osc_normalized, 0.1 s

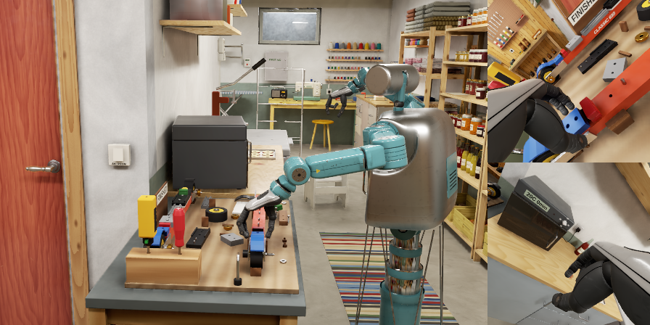R 459 -308 1218, 17 5 -98, 95 26 18, 21, tips 15 22 125, 15 72 126, 6 44 74. L 241 745 979, 1 1 -100, -87 -48 -1, 48, tips 16 -15 124, 24 -78 125, 6 -78 125. Base. Camera -486 1968 1495, 52 -83 -21, -84 -54 1

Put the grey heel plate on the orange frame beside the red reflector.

[0.000, 0.000, 0.000, 0.000, 0.000, 0.000, 0.55, 0.000, 0.000, 0.000, 0.000, 0.000, 0.000, 0.000, 0.000, 0.000, 0.000, 0.000, 0.022, 0.000, 0.000, 0.000, 0.03, 0.000, 0.000, 0.000, 0.000, 0.000, 0.000, 0.000, 0.000, 0.000, 0.000, 0.000, 0.000]
